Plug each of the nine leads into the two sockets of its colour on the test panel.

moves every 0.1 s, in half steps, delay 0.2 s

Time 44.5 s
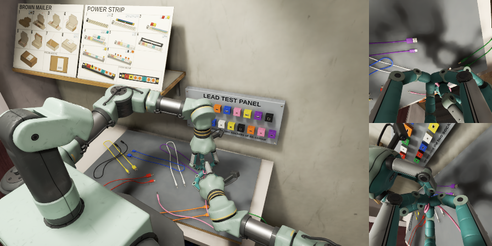C534 R511667414484519597503598481003t500489632i504503633m489505633e571642311 L510668419501600491592496461001t500508632i507496632m493495632e440599433

Rt500511492i486491485m517491486
Rt500504497i496496493m509496493
Rt500496500i507503499m500501498
Rt500493501i511505500m496503499
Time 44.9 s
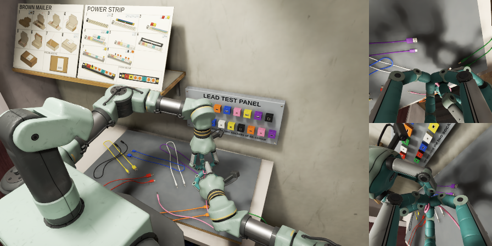C534 R511667414484519597503598481003t500489632i504503633m489505633e571642311 L510668419501600491592496461001t500508632i507496632m493495632e440599433

Rt500493501i512506501m495504500
Rt500496501i508504501
Ri503501501m498501501
hold
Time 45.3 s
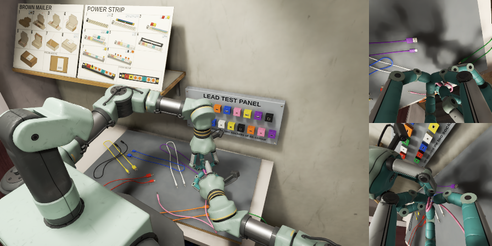C534 R511667414484519597503598481018t500482633i514508632m486508632e571642311 L510668419501600491592496461001t500508632i507496632m492496632e440599433

R499496498t500501500i499500500
R497494493
R499488485
R502480476
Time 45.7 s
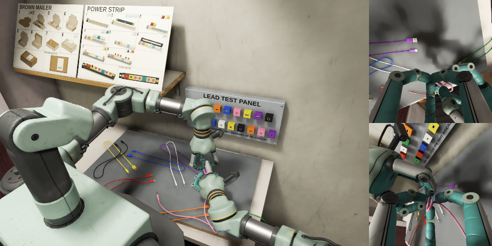C534 R511667414484519597503598481020t500482633i516509633m484509633e571642311 L510668419501600491592496462001t500508632i507496632m492496632e440599433

R502470464
R500462455
R499458444
R494462437
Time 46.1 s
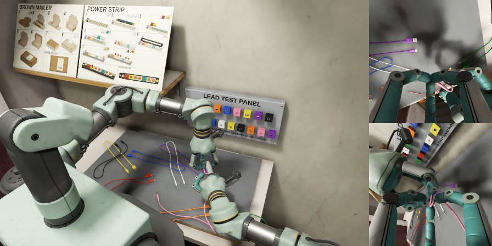C534 R512664410484519597504598481019t500483633i515509633m484509633e572641308 L510668419501600491592496461001t500508632i507496632m492496632e440599433

R492468439
R489476448
R490484463
hold
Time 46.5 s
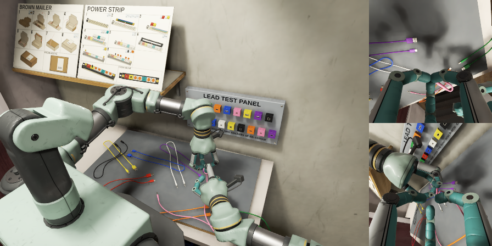C534 R511658401484519597503598481019t500483633i515509633m484509633e575637302 L510668419501600491592496461001t500508632i507496632m492496632e440599433

hold
hold
hold
R496500516496504499500 Lm502504498
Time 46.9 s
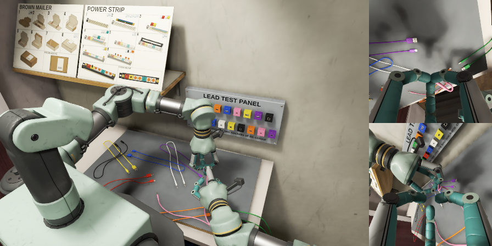C534 R511657397484519597503598481019t500483633i515509633m484509633e575637299 L510668419501600491592496462001t500508632i507496632m492496632e440599433

R497504532492510500500
R496510554486516499500
R494516569484518498500e481494598
R495528567486516499500
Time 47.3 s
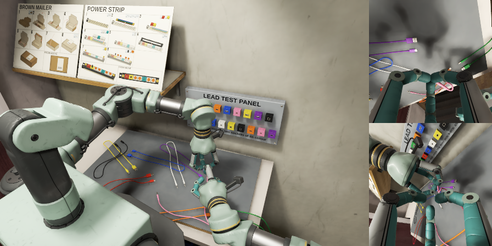C534 R511658400487521597503598479019t500483633i515509633m484509633e575637301 L510668419501600491592496461001t500508632i507496632m492496632e440599433

R496536554
R495536540
R495530530498502500500
R497518522
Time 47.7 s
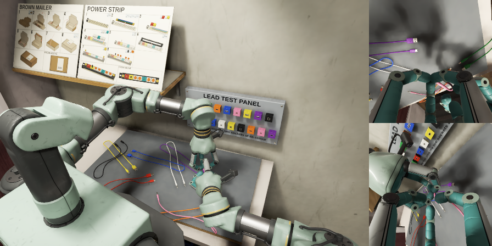C534 R511663410494528596501596472019t500483633i515509632m484509633e572637314 L510669420501600491592496462001t500508632i507496632m492496632e440599433

R496512518
hold
hold
Ri500500501
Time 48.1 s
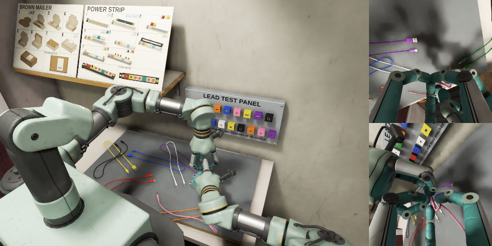C534 R510666414495529596501596471019t500483633i515509632m484509633e570640318 L510668419501600491592496461001t500508632i507496631m492496632e440599433

Rt500504500i497498501m504498500
Rt500505500i496498500m505498500
Rt500505500i495497500m505497500
Rt500505500i495497500m505497500
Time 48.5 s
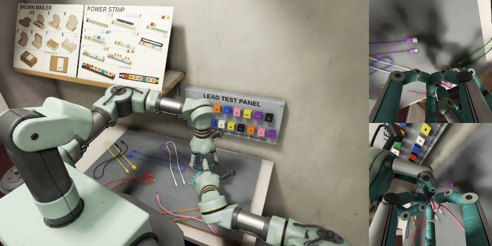C534 R510667414495529596501596471016t500485633i514508633m486508633e570640318 L510668419501600491592496461001t500508632i507496631m492496632e440599433

Rt500505500i495497500m505497500
Rt500505500i497499499m501500499
Rt500505500i499500499
Rt500503497i493497495m507497495
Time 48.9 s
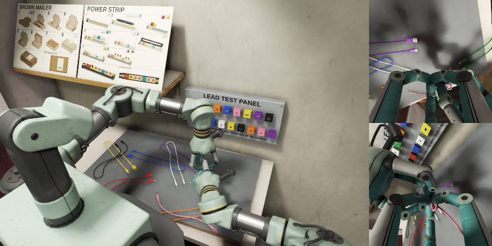C534 R510667414495529596501596471005t500490633i510505634m490505634e570640318 L510668420501600491592496461001t500508632i507496632m492496632e440599433

Rt500508493i486492489m515492490
Rt500510491i483490486m517490487
hold
Lt500496497m503502498
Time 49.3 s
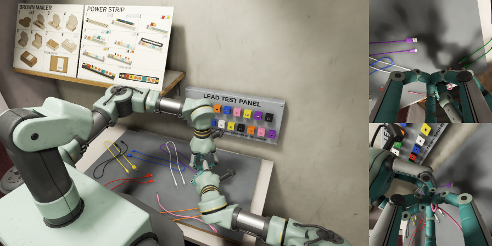C534 R510667415495529596501596471003t500493632i509504633m491505633e570640318 L510668419501600491592496461000t500508632i507496631m492496632e440599433

hold
hold
Rt500508493i485493488m514492489
Rt500501496i493497493m506496494
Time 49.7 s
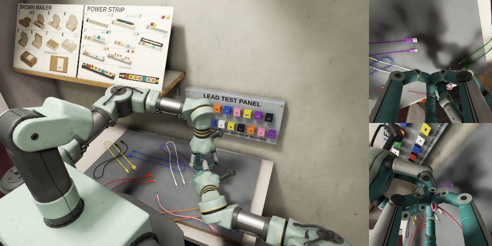C534 R510667414495529596501596471002t500493632i510504633m491505633e570640318 L510668419501600491592496461000t500508632i507496631m492496632e440599433

Rt500493500i502503498m497502499
Rt500490501i506505500m494504500
Rt500490502i506506501m493505501
Rt500495501i505504501
Rt500499500i502502500m498501500
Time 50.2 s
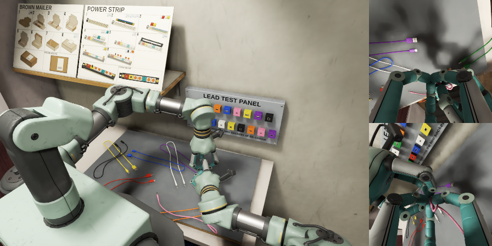C534 R510667415495529596501596471010t500487632i512506632m489506632e570640318 L510668419501600491592496461000t500508632i507496631m492496632e440599433

Ri500500499
R499496498i499499500
R497494493
R499486485
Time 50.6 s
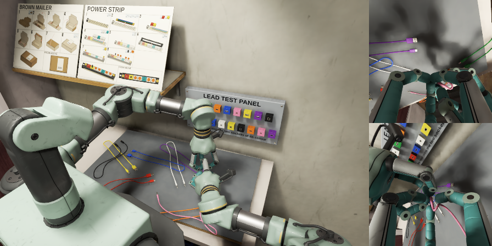C534 R510667414495529596501596471020t500482633i516509632m484509632e570640318 L510668419501600491592496461000t500508632i507496631m492496632e440599433

R499478477
R499466467
R495456458
R491452449
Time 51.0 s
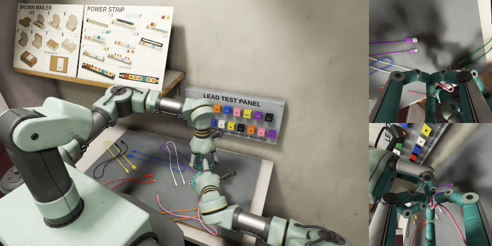C534 R510665413495529596501596471020t500482633i515509633m484509632e570639317 L510668419501600491592496461000t500508632i507496632m492496632e440599433

R488456444i499500499
R488470454
R490482471
hold
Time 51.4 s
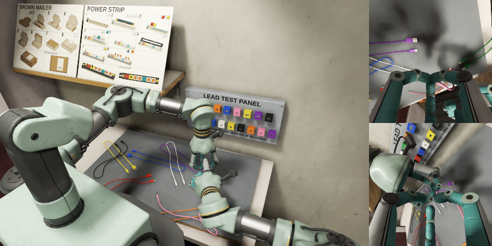C534 R510659406495529596501596471020t500482633i515509633m484509632e572636313 L510668419501600491592496461000t500508632i507496631m492496632e440599433

hold
hold
R500504510502498499500
R503512521506496499500
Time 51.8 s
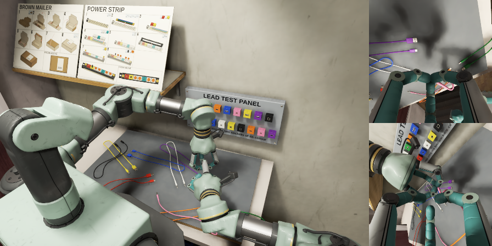C534 R509657402495529596501596471019t500482633i515509632m484509632e573636312 L510668419501600491592496462000t500508632i507496631m492496632e440599433

R506524534510494500500
R509532543510492500500
R505538542
R499538539504496499500
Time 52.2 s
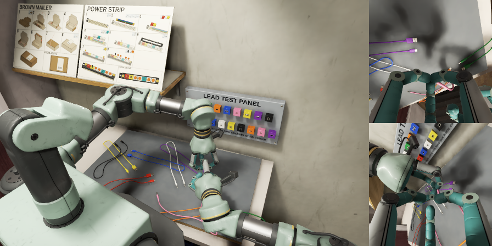C534 R510658405493526596502596474019t500482633i515509632m484509632e573637312 L510668419501600491592496461000t500508632i507496631m492496632e440599433

R495532532
R496524526
R495514519i501500501
R497508514
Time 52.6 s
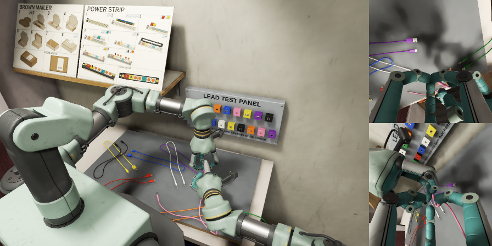C534 R510665412491523597502597477019t500482633i515508632m484509632e571641313 L510669419501600491592496461000t500508632i507496631m492496632e440599433

hold
hold
R498498501
Rt500504500i496498500m503498500
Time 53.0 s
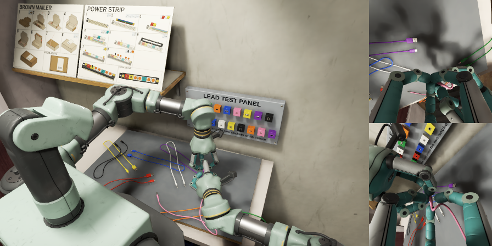C534 R510667414491523597502597477020t500482633i515508633m484509632e570643314 L510668419501600491592496461000t500508632i507496631m492496632e440599433

Rt500505500i495498500m504498500
Rt500505500i495498500m504498500
Rt500505500i495497500m504498500
Rt500505500i495497500m504498500
Rt500505500i495497499m504498500
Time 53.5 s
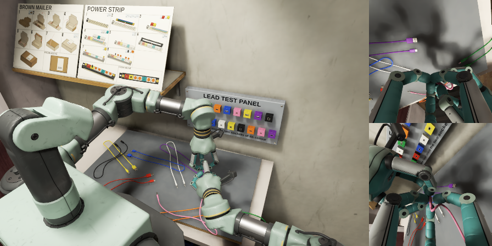C534 R510667415491523597502597477011t500487633i511507633m488507632e570643315 L510668419501600491592496461000t500508632i507496631m492496632e440599433

Rt500499500i499500499m502499500
Rt500506495i491494493m508495494
Rt500513490i483490485m516491486
Ri483490485m516491486
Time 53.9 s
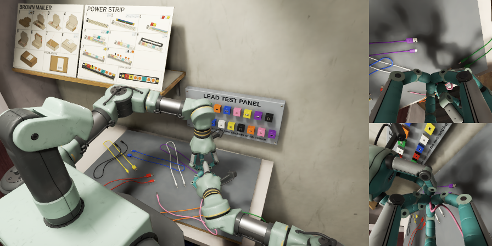C534 R510667414491523597502597477005t500490634i509505634m490506633e570643315 L510668420501600491592496461000t500508632i507496631m492496632e440599433

Ri484491487m514492488
hold
hold
hold
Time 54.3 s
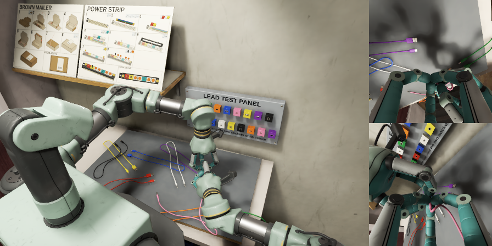C534 R510667415491523597502597477002t500491633i507505633m491505632e570643315 L510669419501600491592496461000t500508632i507496631m492496632e440599433

Lt500497498i498501499m502502499
Lt500499499i499500499m501501499
Lt500501500i501500500m499500500
Lt500502500i502499500m498499500
Lt500504500i503498500m497498500
Lt500505500i504498500m496498500
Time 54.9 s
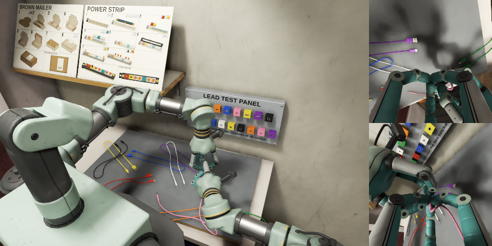C534 R510667415491523597502597477002t500491633i507505633m491505632e570643315 L510668419501600491592496461002t500508632i507496632m492495632e440599433

R498496500 Lt500507500i506497500m494496499
Li505497501m496497500
hold
Li502499501m499500501
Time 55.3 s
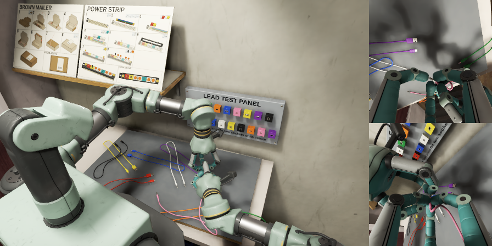C534 R510667414491523597502597477002t500491633i507505633m491505632e570643315 L510668419501600491592496462014t500515632i512493632m487492632e440599433

L498496500
L497492503
L494486509
L485476519
L469470528
R508496500502504500500 L439468533
